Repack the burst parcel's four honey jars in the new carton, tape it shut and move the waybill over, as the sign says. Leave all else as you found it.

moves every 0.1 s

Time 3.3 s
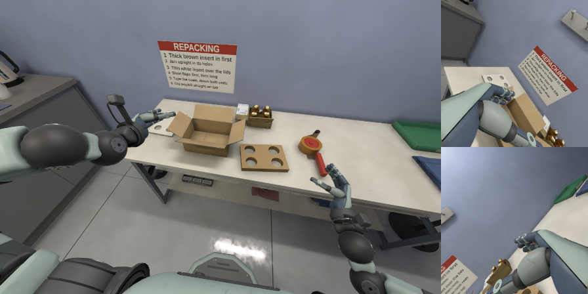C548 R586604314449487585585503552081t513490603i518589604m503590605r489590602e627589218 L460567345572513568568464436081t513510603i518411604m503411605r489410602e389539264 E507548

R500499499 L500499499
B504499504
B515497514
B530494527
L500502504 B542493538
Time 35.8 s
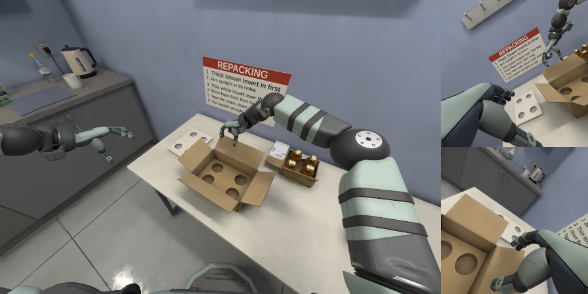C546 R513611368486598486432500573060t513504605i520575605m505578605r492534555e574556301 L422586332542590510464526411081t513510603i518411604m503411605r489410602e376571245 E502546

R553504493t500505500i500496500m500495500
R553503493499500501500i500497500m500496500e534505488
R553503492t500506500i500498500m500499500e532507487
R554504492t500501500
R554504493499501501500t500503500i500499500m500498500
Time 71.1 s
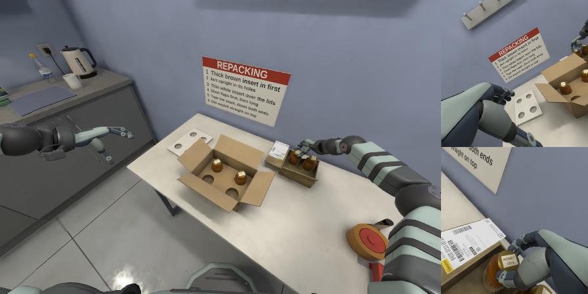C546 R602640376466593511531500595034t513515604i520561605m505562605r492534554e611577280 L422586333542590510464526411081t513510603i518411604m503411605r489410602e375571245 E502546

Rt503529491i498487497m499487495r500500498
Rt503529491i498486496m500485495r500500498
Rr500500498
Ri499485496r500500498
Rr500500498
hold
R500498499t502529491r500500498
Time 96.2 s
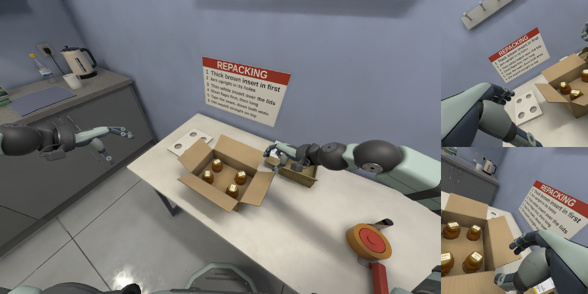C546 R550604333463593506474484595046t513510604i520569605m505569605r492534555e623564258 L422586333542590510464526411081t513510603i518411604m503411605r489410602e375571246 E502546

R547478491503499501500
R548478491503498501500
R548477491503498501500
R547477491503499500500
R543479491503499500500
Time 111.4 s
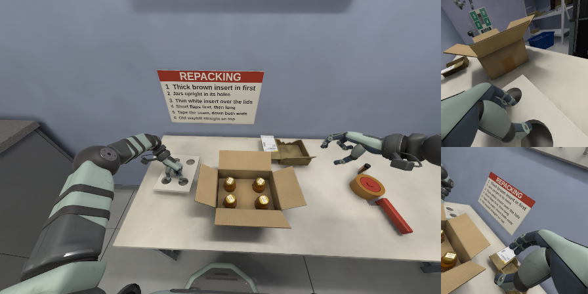C546 R589586326461591513471475592046t513510604i520569605m505569605r492534555e629570236 L449652342495588453400500510020t513483604i513440605m505462552r492464547e424572306 E502546

L499461498t500493499
L499457499
L500456499
L500457499
L499457499
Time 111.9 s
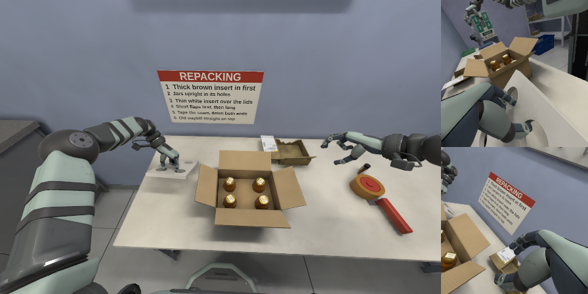C546 R589586326461591513471475592046t513510604i520569605m505569605r492534555e629570236 L449629342495588453400500510020t513483604i513439605m505462553r492464547e421556302 E502546

L499458499
L500460498
L500467498
L499475499
L499486499
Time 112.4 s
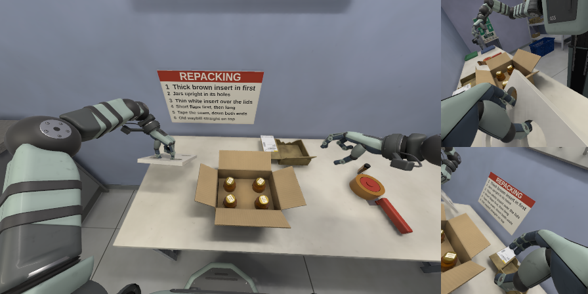C546 R589586326461591513471475592046t513510604i520569605m505569605r492534555e629570236 L449610342495588453400500510020t513483604i513439605m505462553r492464547e421546299 E502546

hold
hold
hold
Lt501490498i500509498
Lt501489498i500510498
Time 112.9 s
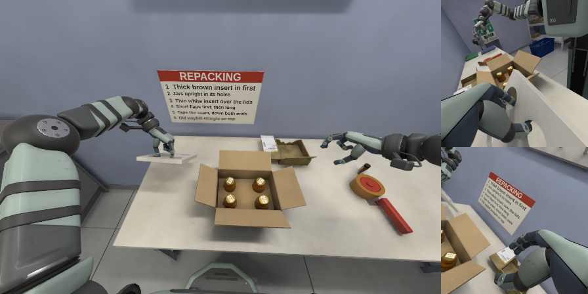C546 R589586326461591513471475592046t513510604i520569605m505569605r492534555e629570236 L449609342495588453400500510020t513483604i513439605m505462553r492464547e421545298 E502546

Lt502488498i501511498
L499499499m500500499
hold
L500499499501499500500
L502499499502496501500
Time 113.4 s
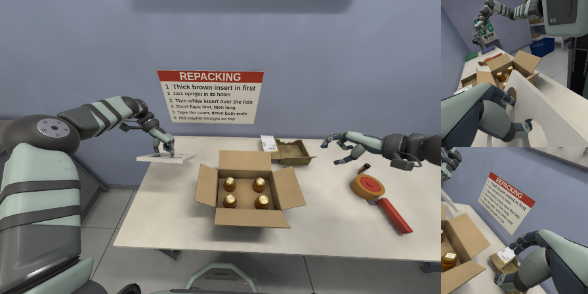C546 R589586326461591513471475592046t513510604i520569605m505569605r492534555e629570236 L449609342495588453400500509019t514482604i513439605m505462552r492464547e421545298 E502546

L503499499502494502500t500489498
L505499499503491502500
L507499500504490503500
L507499500504489504500
L507499500504489504500
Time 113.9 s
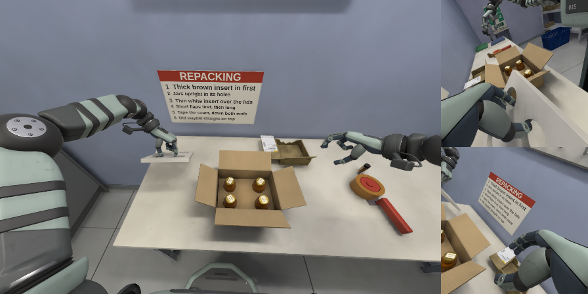C546 R589586326461591513471475592046t513510604i520569605m505569605r492534555e629570236 L453609342498591458400494493019t514482604i513439605m505462552r492464547e417542295 E502546

L507499500504489503500
L507499500504489503500e491501495
L507499500503489503500
L507499500503489503500
L507499500504490504500t500490498
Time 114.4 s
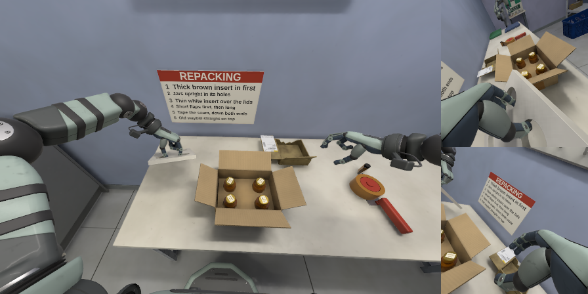C546 R589586326461591513471475592046t513510604i520569605m505569605r492534555e629570236 L457609343501593463404490472019t514482604i513439605m505462552r492464547e411542291 E502546

L507499500504490504500
L508499500504489503500
L508499500504489503500
L507499500504489504500
L507498500504489504500
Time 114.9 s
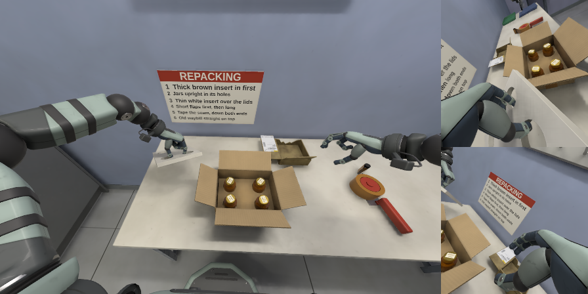C546 R589586326461591513471475592046t513510604i520569605m505569605r492534555e629570236 L461608344501595470413486453019t513482604i513439605m505462552r492464547e408540288 E502546

L507499500503489503500
L507499500503490503500
L508499500504490503500
L508499500504489504500
L507499500504489504500
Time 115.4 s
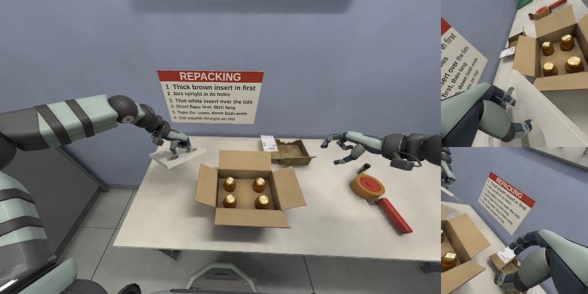C546 R589586326461591513471475592046t513510604i520569605m505569605r492534555e629570236 L466608345500597476425484436019t513482604i513439605m505462552r492464547e408538286 E502546

L507499500504489504500
L507499500504489503500
L508499500504490503500e506498503
L508499500504490504500e508497504
L507499500503489504500
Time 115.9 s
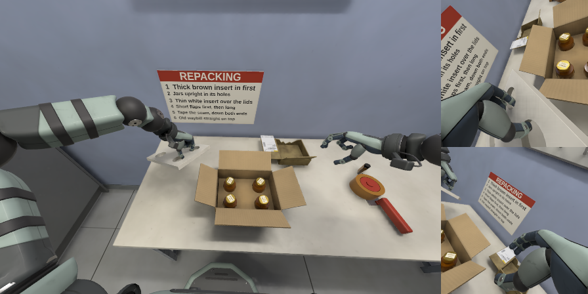C546 R589586326461591513471475592046t513510604i520569605m505569605r492534555e629570236 L470608346498598482438485423019t513482604i513439605m505462552r492464547e410536286 E502546

L507499500503489503500
L507498501504489503500
L507499500504489504500
L508499500504489504500
L507499500504489504500
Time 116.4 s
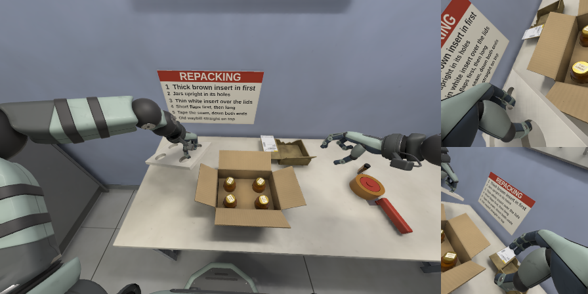C546 R589586326461591513471475592046t513510604i520569605m505569605r492534555e629570236 L474608347495599488457487411019t513482604i513439605m505462552r492464547e417532288 E502546

L507499501504490504500
L507499501504490503500
L507498501504489503500
L508498500504489504500
L508498500504489504500
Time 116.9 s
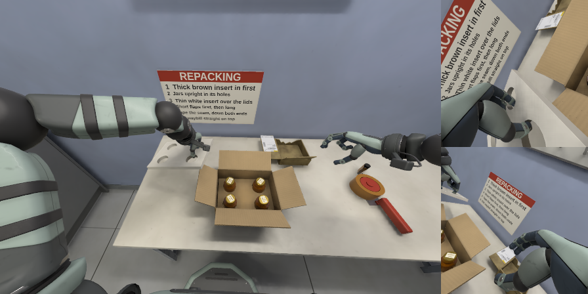C546 R589586326461591513471475592046t513510604i520569605m505569605r492534555e628570236 L479608348490599493478491403019t513482604i513439605m505462552r492464547e428528290 E502546

L508499500503489503500
L507499501503489503500
L507499500504489504500
L507499500504490504500
L506499500503491503500
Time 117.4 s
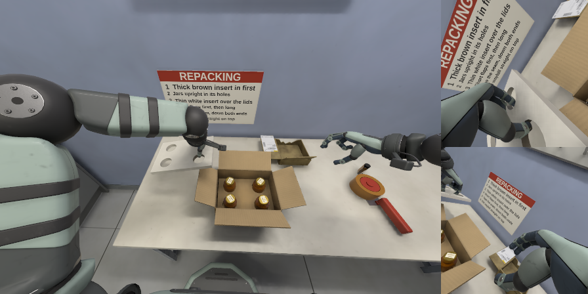C546 R589586326461591513471475592046t513510604i520569605m505569605r492534555e628570236 L483607349484599497498497400019t513482604i513439605m505462552r492464547e441526292 E502546

L504499500502493502500
L502499499502496501500
hold
hold
hold
